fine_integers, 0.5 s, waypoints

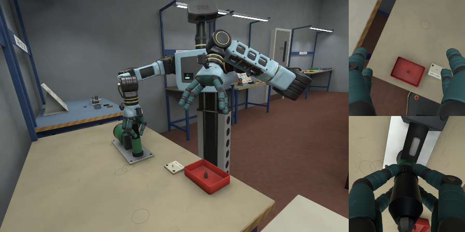R 504 -84 122, 0 0 -100, -100 0 0, 17, tips 18 -18 131, 19 16 131, -19 14 132, -19 -16 131. L 504 267 281, 55 4 -83, 7 -100 0, 112, tips 19 66 131, 19 -66 131, -19 -66 131, -19 66 131. Base. Camera 948 521 399, -74 -62 -27, -63 78 -6
50443,-8449,12234,22173,-22255,11,1742,1841,-1764,13132,1857,1597,13096,-1857,1450,13152,-1857,-1552,13118,50440,26658,28050,-29831,-1073,-9056,11170,1855,6597,13087,1857,-6596,13116,-1857,-6574,13129,-1857,6583,13123,0,0,0

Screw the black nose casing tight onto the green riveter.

50475,-8531,12256,5173,-30965,15,0,1841,-265,12532,1857,-403,12196,-1857,-350,12252,-1857,420,12262,50450,26644,28048,-29828,-1071,-9059,11170,1856,6617,13080,1857,-6617,13071,-1857,-6568,13120,-1857,6618,13109,-3,12,2
